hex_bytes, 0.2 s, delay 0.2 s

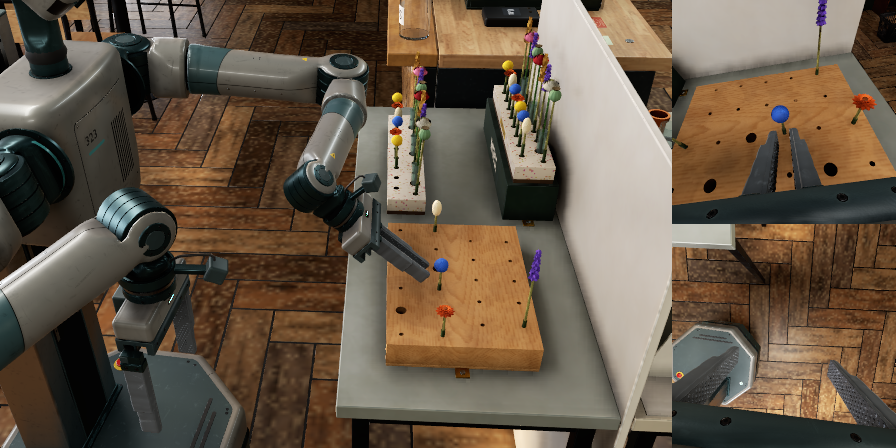R -231 739 671, 0 100 0, -17 0 -99, 128. L 142 834 1018, 75 66 -5, -7 1 -100, 17. Base. Camera 926, -1 58 81, 100 1 0

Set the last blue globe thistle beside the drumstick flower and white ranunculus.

8008008008008008000007FB8018D8800800800DE7800800800
